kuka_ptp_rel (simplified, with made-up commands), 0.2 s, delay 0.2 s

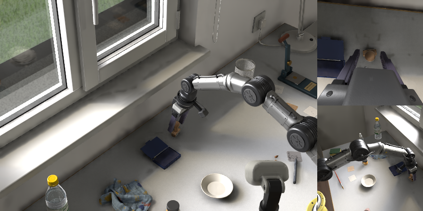R joints 4 62 4 57 1 44 -4, 661 -40 47, 24 0 -97, -1 -100 0, 52. Camera -242 1073 1405, 50 -56 -66, -74 -68 2

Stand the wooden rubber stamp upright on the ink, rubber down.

; hold
